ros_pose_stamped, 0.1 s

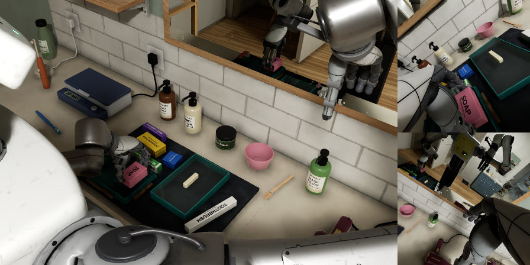R 614 -218 519, 0 0 -100, 100 0 0, 104, tips 9 -10 133, 25 112 135, 7 113 135, -11 113 131. L 471 271 85, 0 -1 -100, -100 -9 0, 69, tips 11 -4 134, 26 -90 135, 7 -90 135, -11 -47 60. Base. Camera -30 -447 963, 56 51 -65, 68 -73 1
right_pose: {position: {x: 0.6140, y: -0.2180, z: 0.5194}, orientation: {x: -0.707, y: -0.707, z: 0.001, w: 0.001}}
right_gripper: {position: 0.1037}
right_thumb: {thumb_x: 0.0088, thumb_y: -0.0100, thumb_z: 0.1331}
right_index: {index_x: 0.0249, index_y: 0.1122, index_z: 0.1349}
right_middle: {middle_x: 0.0065, middle_y: 0.1127, middle_z: 0.1353}
right_ring: {ring_x: -0.0114, ring_y: 0.1131, ring_z: 0.1313}
left_pose: {position: {x: 0.4712, y: 0.2707, z: 0.0846}, orientation: {x: 0.738, y: -0.675, z: 0.003, w: 0.003}}
left_gripper: {position: 0.0690}
left_thumb: {thumb_x: 0.0110, thumb_y: -0.0045, thumb_z: 0.1342}
left_index: {index_x: 0.0259, index_y: -0.0896, index_z: 0.1353}
left_middle: {middle_x: 0.0074, middle_y: -0.0897, middle_z: 0.1355}
left_ring: {ring_x: -0.0110, ring_y: -0.0470, ring_z: 0.0601}
base: {forward: 0.0000, left: 0.0000, turn_left: 0.000}

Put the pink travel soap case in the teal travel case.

right_pose: {position: {x: 0.6138, y: -0.2177, z: 0.5195}, orientation: {x: -0.707, y: -0.707, z: 0.001, w: 0.000}}
left_pose: {position: {x: 0.4716, y: 0.2710, z: 0.0792}, orientation: {x: 0.737, y: -0.676, z: 0.001, w: 0.002}}
left_gripper: {position: 0.0540}
left_thumb: {thumb_x: 0.0120, thumb_y: -0.0195, thumb_z: 0.1342}
left_index: {index_x: 0.0246, index_y: -0.0834, index_z: 0.1356}
left_middle: {middle_x: 0.0071, middle_y: -0.0819, middle_z: 0.1343}
left_ring: {ring_x: -0.0110, ring_y: -0.0464, ring_z: 0.0605}
base: {forward: 0.0001, left: -0.0001, turn_left: 0.000}
